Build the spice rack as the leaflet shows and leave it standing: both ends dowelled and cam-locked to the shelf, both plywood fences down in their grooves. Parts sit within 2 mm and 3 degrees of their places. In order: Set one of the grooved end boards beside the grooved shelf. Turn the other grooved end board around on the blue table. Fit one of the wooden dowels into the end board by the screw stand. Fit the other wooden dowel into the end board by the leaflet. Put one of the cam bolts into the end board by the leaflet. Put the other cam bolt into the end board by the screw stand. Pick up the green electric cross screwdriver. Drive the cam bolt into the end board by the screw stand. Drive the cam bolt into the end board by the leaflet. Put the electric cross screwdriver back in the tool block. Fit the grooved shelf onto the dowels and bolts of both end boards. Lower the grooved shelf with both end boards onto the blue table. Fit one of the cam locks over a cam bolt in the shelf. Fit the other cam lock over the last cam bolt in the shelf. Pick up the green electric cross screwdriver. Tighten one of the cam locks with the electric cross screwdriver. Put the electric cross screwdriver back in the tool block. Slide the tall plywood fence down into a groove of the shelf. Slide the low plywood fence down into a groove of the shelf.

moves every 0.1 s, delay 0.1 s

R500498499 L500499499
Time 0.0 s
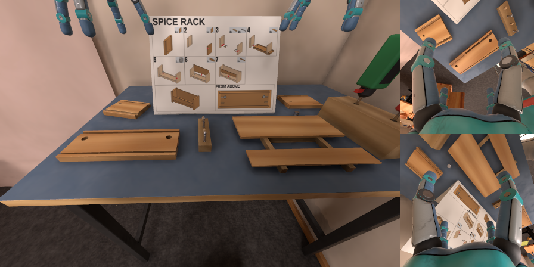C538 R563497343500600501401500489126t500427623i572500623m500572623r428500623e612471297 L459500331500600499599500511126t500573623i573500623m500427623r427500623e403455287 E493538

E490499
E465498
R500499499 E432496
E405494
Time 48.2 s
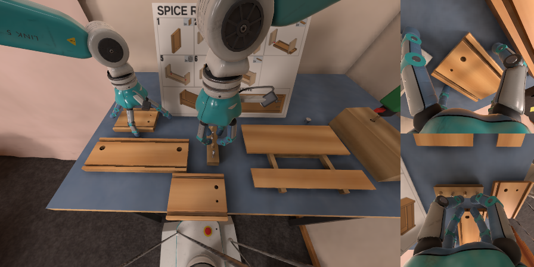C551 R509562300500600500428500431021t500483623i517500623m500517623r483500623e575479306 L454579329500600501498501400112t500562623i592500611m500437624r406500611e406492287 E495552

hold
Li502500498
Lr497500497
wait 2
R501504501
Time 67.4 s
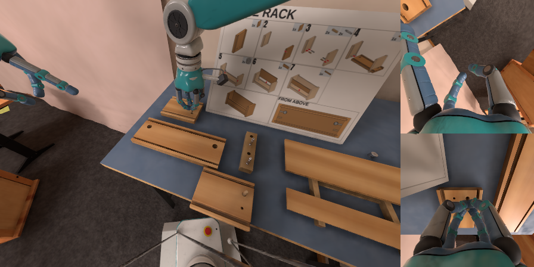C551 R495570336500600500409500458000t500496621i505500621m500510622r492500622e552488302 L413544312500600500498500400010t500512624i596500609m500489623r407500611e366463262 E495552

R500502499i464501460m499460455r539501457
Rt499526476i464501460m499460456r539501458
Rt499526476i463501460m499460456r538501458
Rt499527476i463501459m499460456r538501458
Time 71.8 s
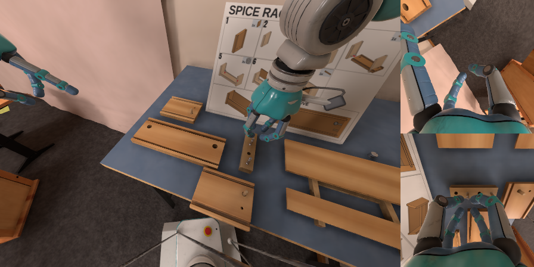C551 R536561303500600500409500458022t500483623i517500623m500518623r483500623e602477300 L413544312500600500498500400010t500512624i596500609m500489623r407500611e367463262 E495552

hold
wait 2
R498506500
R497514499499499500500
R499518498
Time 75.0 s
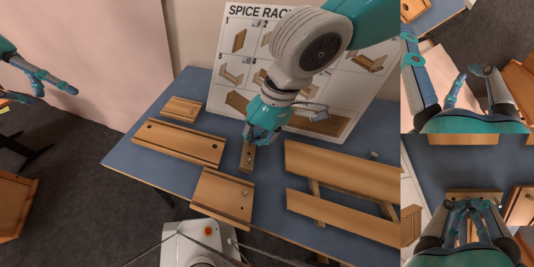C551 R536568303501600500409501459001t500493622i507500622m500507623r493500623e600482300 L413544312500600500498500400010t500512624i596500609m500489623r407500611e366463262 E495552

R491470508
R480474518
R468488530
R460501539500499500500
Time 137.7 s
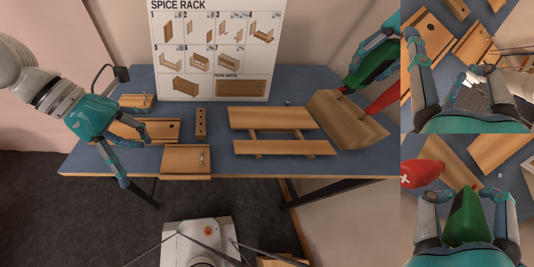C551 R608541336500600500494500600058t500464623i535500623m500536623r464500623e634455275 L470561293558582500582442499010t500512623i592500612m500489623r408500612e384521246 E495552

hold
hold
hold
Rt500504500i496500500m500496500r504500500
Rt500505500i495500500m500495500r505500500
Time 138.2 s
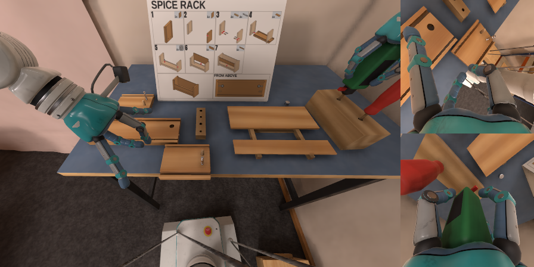C551 R608543336500600500494500600058t500464623i535500623m500536623r464500623e633457276 L470561293558582500582442499010t500512623i592500612m500489623r408500612e384521247 E495552

Rt500505500i495500500m500495500r505500500
Rt500505500i495500500m500495500r505500500
Rt500505500i495500500m500495500r505500500
Rt500505500i495500500m500495500r505500500
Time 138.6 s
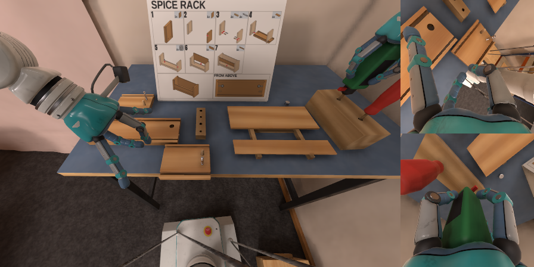C551 R608543336500600500494500600047t500470623i530500623m500531623r469500623e633457276 L470561293558582500582442499010t500512623i592500612m500489623r408500612e384521247 E495552

Rt500505500i495500500m500495500r505500500
Rt500505500i495500500m500495500r505500500
Rt500501499i498500499m500498499r502500499
Rt500514494i479500491m500479491r521500491
Rt500526484i463500476m500463476r537500476
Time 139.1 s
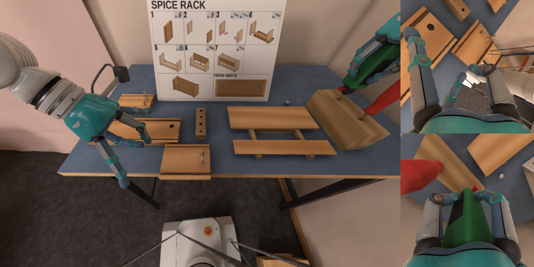C551 R608543336500600500494500600039t500474623i526500623m500527623r473500623e633457276 L470561293558582500582442499010t500512623i592500612m500489623r408500612e384521247 E495552

Rt500534477i456500464m500455464r545500464
hold
Ri457500465m500457465r543500465
Rt500532479
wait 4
R500497500
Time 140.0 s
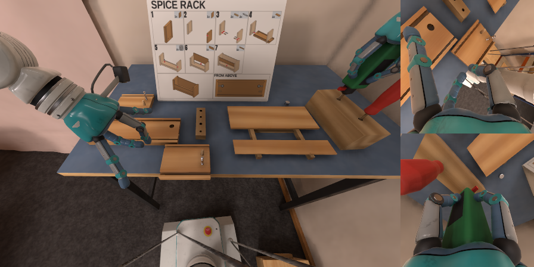C551 R608544336500600500494500600035t500476622i524500622m500525622r476500622e633457276 L470561293558582500582442499010t500512623i592500612m500489623r408500612e384521247 E495552

hold
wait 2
R500490499 L512504499
R500481499 L525510499
R500469499 L530513499
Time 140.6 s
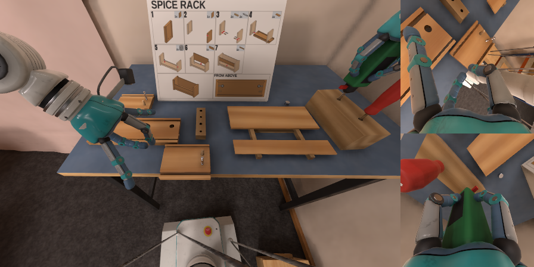C551 R608541336500600500494500600035t500476622i524500622m500525622r476500622e634456276 L474562293558582499582442499010t500512623i592500612m500489623r408500612e386522247 E495552

R498459499 L526512499500500500500
R493456497 L516507499
R486462493 L505501499
R472475486e498487499
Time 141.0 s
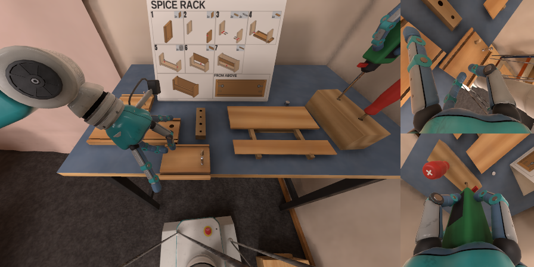C551 R606525335500600500495500600035t500476622i524500622m500525622r476500622e635450272 L483567293557582499582443499010t500512623i592500612m500489623r408500612e394526250 E495552

R459487481
R450495477
R446499475
R444500474
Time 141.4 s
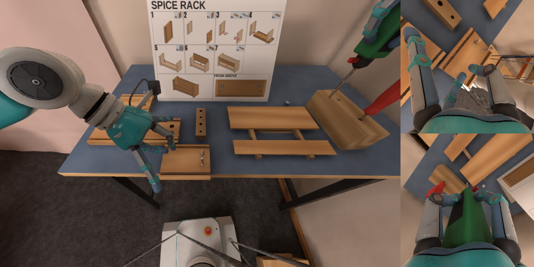C551 R587521327500600500495500600035t500476622i524500622m500525622r476500622e634446273 L483567293558582499582442499010t500512623i592500612m500489623r408500612e394526250 E495552

R443500474e482499522
R444500475e476499526
R445501474e472502528
R445501474e468503529
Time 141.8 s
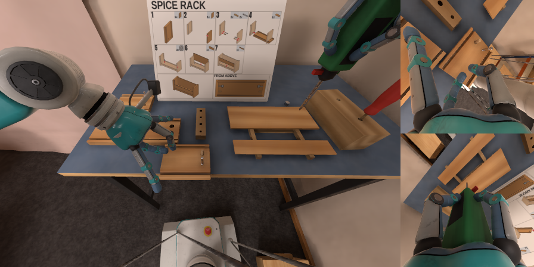C551 R562522316500600500494500600035t500476622i524500622m500525622r476500622e626447283 L483567293558582499582442499010t500512623i592500612m500489623r408500612e394526250 E495552

R445500475
R444500474
R445500474500500500500
R444500474
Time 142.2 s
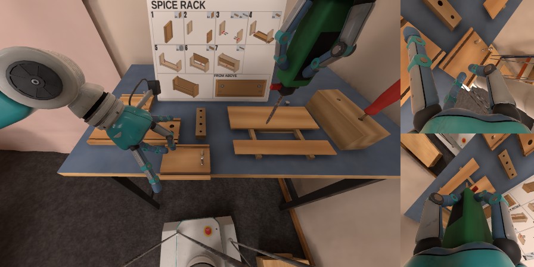C551 R538523305500600500494500600035t500476622i524500622m500525622r476500622e610448296 L483567293557582499582443499010t500512623i592500612m500489623r408500612e394526250 E495552

R445500475e445504521
R445500475e442504516
R447500476e441503510
R458500480
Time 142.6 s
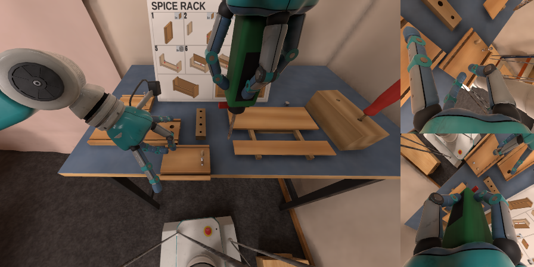C551 R513525295500600500494500600035t500476622i524500622m500525622r476500622e585451306 L483567293558582499582442499010t500512623i592500612m500489623r408500612e394526250 E495552

R472499486
R486498492
R494498496
hold
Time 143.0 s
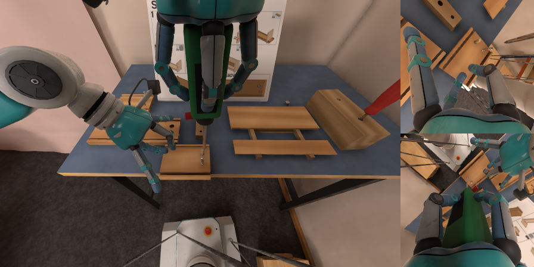C551 R502525290500600500495500600035t500476622i524500622m500525622r476500622e570452308 L483567293558582499582442499010t500512623i592500612m500489623r408500612e394526250 E495552

hold
hold
hold
hold
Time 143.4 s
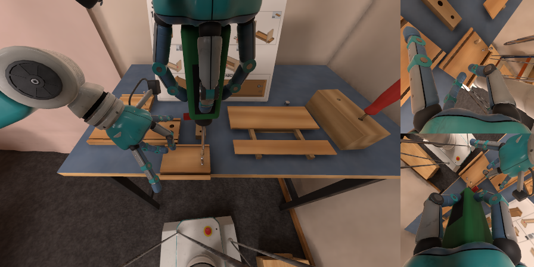C551 R502525290500600500494500600035t500476622i524500622m500525622r476500622e569452308 L483567293558582499582442499010t500512623i592500612m500489623r408500612e394526250 E495552

hold
hold
hold
hold
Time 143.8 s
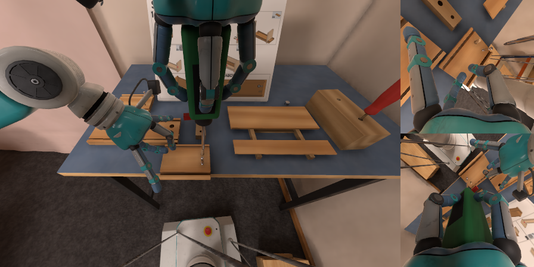C551 R502525290500600500494500600035t500476622i524500622m500525622r476500622e569452308 L483567293558582499582442499010t500512623i592500612m500489623r408500612e394526250 E495552

hold
R500504498 L501504498
R499509498 L502511497500501500500
R499511498 L502514496
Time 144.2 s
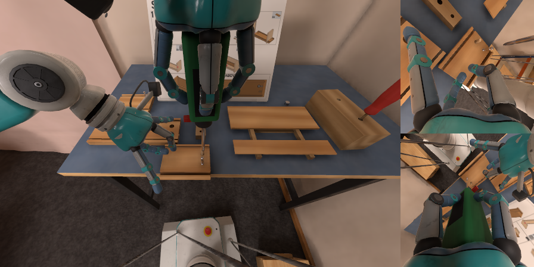C551 R502527289500600500494500600035t500476622i524500622m500525622r476500622e569452308 L483568292558582499582442499010t500512623i592500612m500489623r408500612e394526250 E495552

R499510498 L501513497
R499508498 L501511498
R500504498 L500508499
R500502499 L500504499
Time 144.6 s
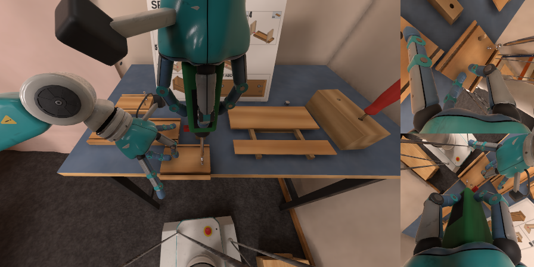C551 R501531289500600500494500600035t500476622i524500622m500525622r476500622e568456308 L484574292558582499582442498010t500512623i592500612m500489623r408500612e395528248 E495552

L500502499
R500499500 L500502499
Lm500496502
Lm500495503
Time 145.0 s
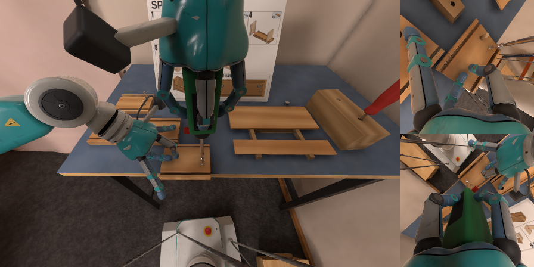C551 R501532289500600500494500600035t500476622i524500622m500525622r476500622e568457308 L483575292558582499582442498006t500512623i592500612m500492621r408500612e396528248 E495552

Lm500494503
Lm500493503
R500498499 Lm500492503
Lm500491504
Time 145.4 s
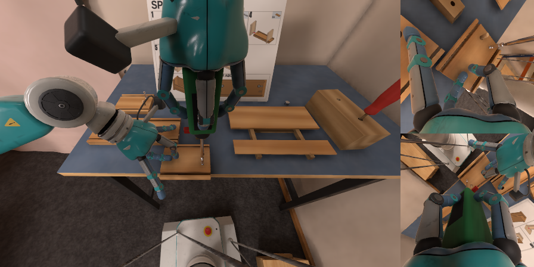C551 R501532289500600500494500600035t500476622i524500622m500525622r476500622e568457308 L483575292557582499582442498006t500512623i592500612m500492621r408500612e396528248 E495552

hold
R500499499 Lm500490504
Lm500489504
Lm500489505
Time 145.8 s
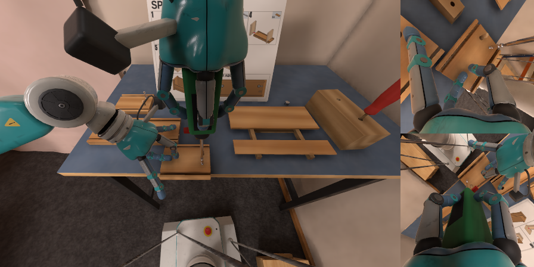C551 R501533289500600500494500600035t500476622i524500622m500525622r476500622e568457308 L484575292558582499582442498007t500512623i592500612m500492622r408500612e396528248 E495552

R501498500 Lm500488505
R502498500 L500501499m500488505
Lm500487505
hold
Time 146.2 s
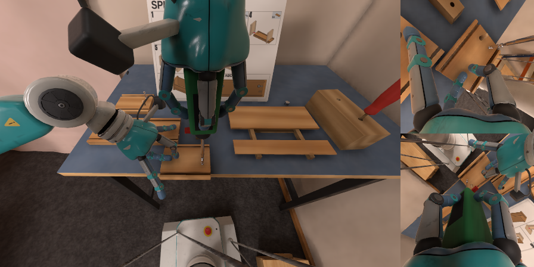C551 R502533289500600500494500600035t500476622i524500622m500525622r476500622e568457308 L484575292558582499582442498007t500512623i592500612m500491622r408500612e396528248 E495552

Lm500487505
Lm500486505
Lm500486506
Lm500485506
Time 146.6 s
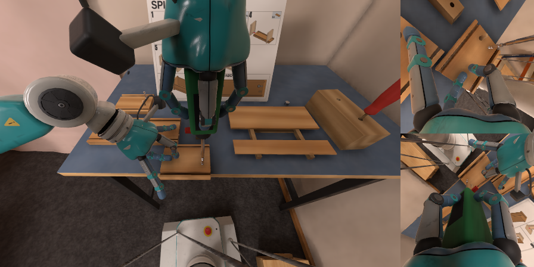C551 R502533289500600500494500600035t500476622i524500622m500525622r476500622e568457308 L484575292558582499582442498008t500512623i592500612m500490622r408500612e396528248 E495552

R500500499
R500501499 Lm500485505
Lm500485505
R501502500 Lm500484505
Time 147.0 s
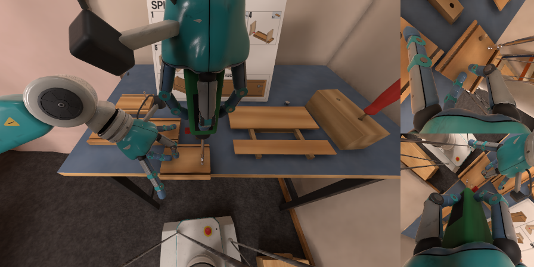C551 R502533289500600500494500600035t500476622i524500622m500525622r476500622e568457308 L484575292558582499582442498008t500512623i592500612m500490623r408500612e396528248 E495552

hold
hold
Lm500483506
hold
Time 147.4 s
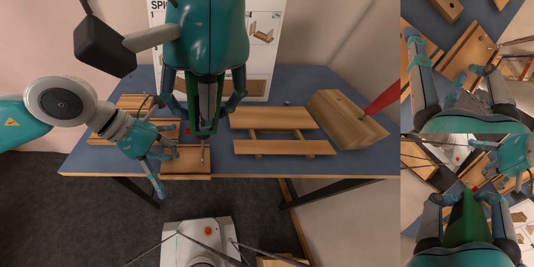C551 R502533289500600500494500600035t500476622i524500622m500525622r476500622e568457308 L484575292558582499582442498009t500512623i592500612m500490622r408500612e396528248 E495552

hold
Lm500483506
R500502499
R500504499 Lm500482506
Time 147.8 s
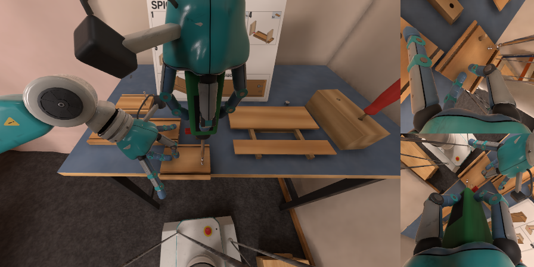C551 R502533289500600501494499600035t500476622i524500622m500525622r476500622e568457308 L484574292558582499582442498009t500512623i592500612m500489623r408500612e396528248 E495552

R500506500
R501507500
hold
hold
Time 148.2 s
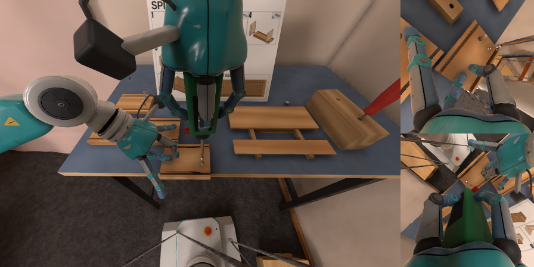C551 R502533289500600501494499600035t500476622i524500622m500525622r476500622e568458308 L484574292558582499581442498009t500512623i592500612m500489623r408500612e396528248 E495552

R501507499 Lm500482506
R501507499
R501507500
R501507500 Lm500481505
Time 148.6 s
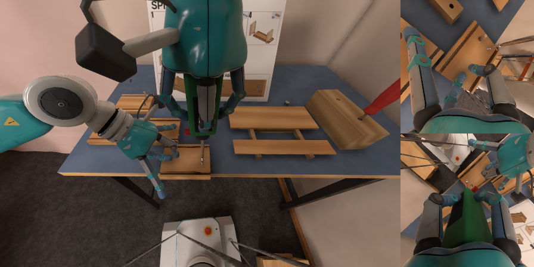C551 R502534289500600501494499600035t500477622i524500622m500525622r476500622e568458308 L484574292558582499581442498009t500512623i592500612m500489623r408500612e396528248 E495552

R501507499
R501507499
R501507500 Lm500481506
R501507500
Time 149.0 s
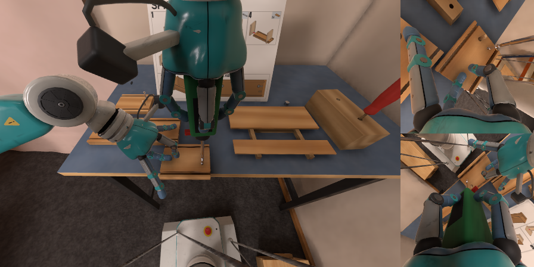C551 R502534289500600501494499600035t500477622i524500622m500525622r476500622e568458308 L484574292558581499581442498010t500512623i592500612m500489623r408500612e396528248 E495552

hold
R501507499
R501507499
R501507500
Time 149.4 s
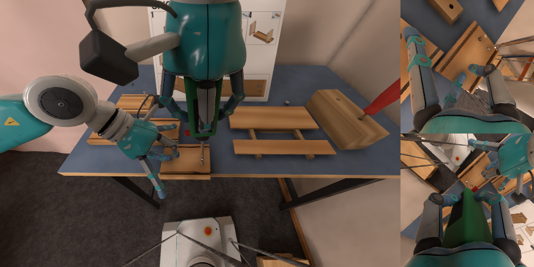C551 R502534289500600501493499600035t500477622i524500622m500525622r476500622e568458308 L484574292558581499581442498010t500512623i592500612m500488623r408500612e396528248 E495552

R501507500
hold
R501508499
hold
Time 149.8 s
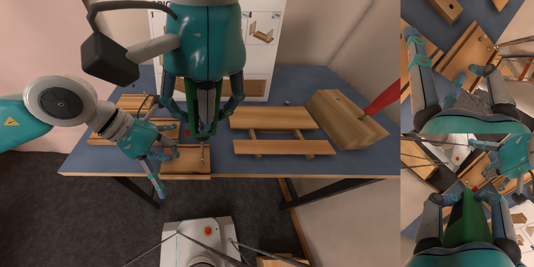C551 R502535289500600501493499600035t500476622i524500622m500525622r476500622e568458308 L484574292558581499581442498010t500512623i592500612m500488623r408500612e396528248 E495552

hold
R501507500
hold
R501507500
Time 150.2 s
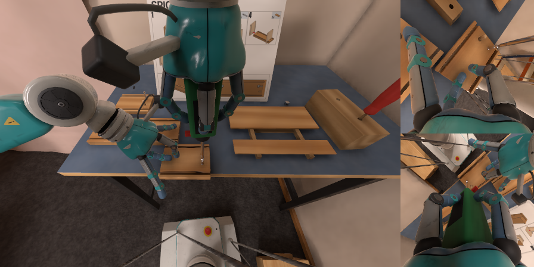C551 R502535289500600501493499600035t500476622i524500622m500525622r476500622e568459308 L484574292558581499581442498010t500512623i592500612m500488623r408500612e396528248 E495552

hold
R501507499
R501508499
hold
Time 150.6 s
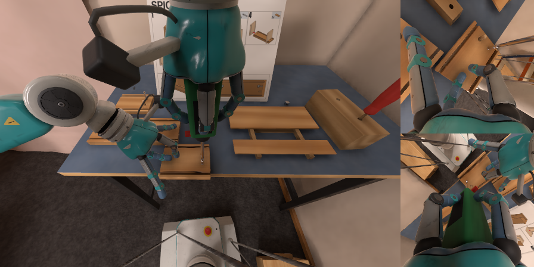C551 R502535289500600501493499600035t500477622i524500622m500525622r476500622e568459308 L484574292558581499581442498010t500512623i592500612m500488623r408500612e396528248 E495552

hold
R501507500
hold
hold
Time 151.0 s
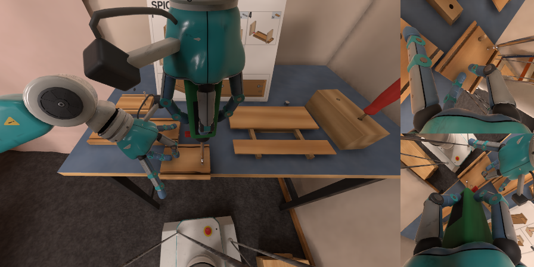C551 R502535289500600501493499600035t500476622i524500622m500525622r476500622e567459309 L484574292558581499581442498010t500512623i592500612m500488623r408500612e396528248 E495552

hold
hold
R501507500 Lm500482506
R501508500
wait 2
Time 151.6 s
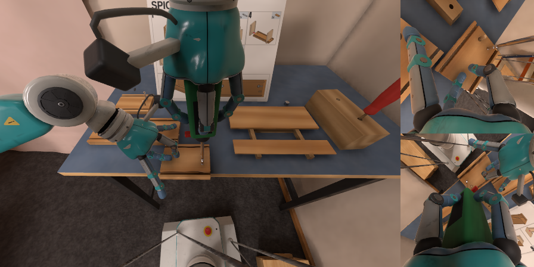C551 R502535289500600501493499600035t500476622i524500622m500525622r476500622e567459309 L484574292558581499581442498010t500512623i592500612m500488623r408500612e396528248 E495552

hold
R501503499500502500500 L499502499
R500496499500501500500 L499499499
R500481500 L499493499m500482506
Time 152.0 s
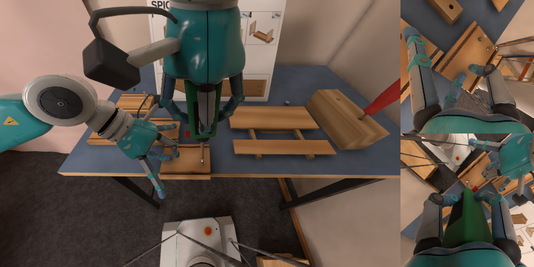C551 R502535289500600501493499600035t500476622i524500622m500525622r476500622e567459308 L484574292558582499581442498011t500512623i592500612m500487624r408500612e396528248 E495552

R500467499 L499486499500500500500
R500474499501500500500 L500478499m500488503
R499490499 L500474500m500502499
R500497499 L500482500m500513495
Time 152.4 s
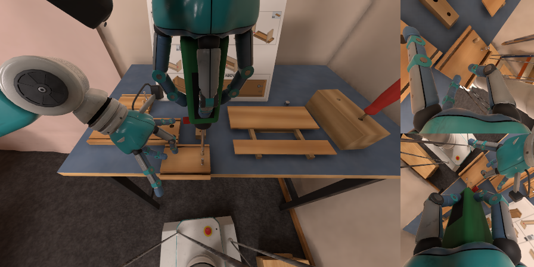C551 R502526289500600501493499600035t500476622i524500622m500525622r476500622e569453308 L484567292558582499582442498027t500512623i592500612m500472629r408500612e395527250 E495552

Lm500515495
R500498499 L501498499m500512496
hold
hold
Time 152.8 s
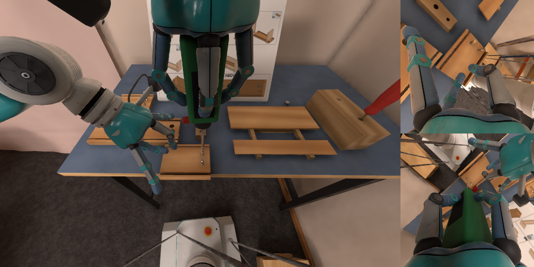C551 R502526289500600501493499600035t500476622i524500622m500525622r476500622e569453308 L484564292558582499582442498012t500512623i592500612m500486624r408500612e394525251 E495552

hold
B504500505
B516500518
B531501537
